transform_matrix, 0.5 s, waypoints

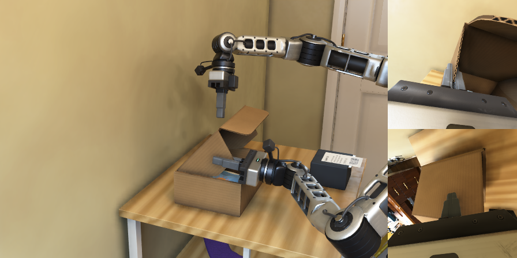R 578 -73 228, -3 35 -94, -18 -92 -34, 0. L 552 91 153, 99 -10 9, -11 -99 6, 3. Base. Camera 337 1217 652, 23 -91 -34, -97 -24 0
right matrix: 0.984 -0.177 -0.026 0.578 -0.157 -0.923 0.352 -0.073 -0.086 -0.342 -0.936 0.228; gripper: 0.000
left matrix: -0.085 -0.108 0.991 0.552 0.068 -0.992 -0.103 0.091 0.994 0.059 0.091 0.153; gripper: 0.003
base: 0.000 0.000 0.000

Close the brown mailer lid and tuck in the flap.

right matrix: 0.984 -0.178 -0.022 0.591 -0.159 -0.923 0.350 -0.080 -0.083 -0.340 -0.937 0.199
left matrix: -0.089 -0.109 0.990 0.552 0.073 -0.992 -0.103 0.091 0.993 0.063 0.096 0.153; gripper: 0.005
base: 0.000 0.000 -0.001
